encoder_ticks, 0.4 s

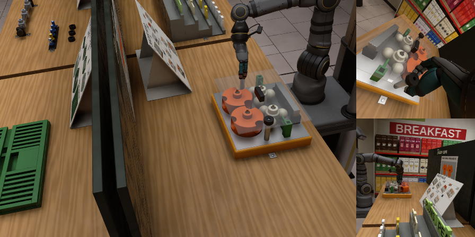R joints -34 -13 -41 111 29 75 -88, 367 35 140, -1 -1 -100, 27 96 -1, 39, tips 13 14 104, 17 65 105, 4 65 106. Torso joints 394. Base. Camera 757 1114 949, -9 -74 -67, -98 19 -8
1666,1896,1583,3315,2373,2902,1050,39,13,14,104,17,65,105,4,65,106,394,0,0,2048

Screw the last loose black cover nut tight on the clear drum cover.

1658,2186,1520,3081,2422,3289,484,39,13,14,104,17,66,105,4,65,106,394,0,0,2048
